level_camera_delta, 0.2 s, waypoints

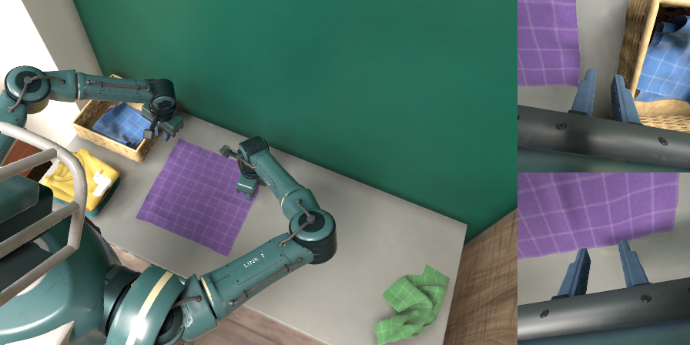R 28 1078 537, 0 100 0, 34 0 94, 36. L -236 1060 706, -15 99 7, -83 -17 53, 20. Base. Camera 1911, 4 88 48, 100 -5 0

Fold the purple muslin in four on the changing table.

R498500494500501500500 L502497486497514498504
